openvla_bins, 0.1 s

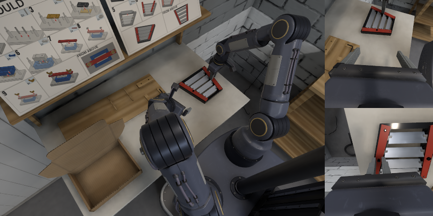R 289 -184 1138, -5 48 87, -72 59 -36, 16. L 74 -25 905, 41 -13 90, 78 56 -27, 110. Base. Camera 1755, 4 -48 -88

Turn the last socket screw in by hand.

128 128 128 129 119 112 55 128 128 128 128 128 128 255 128 128 128
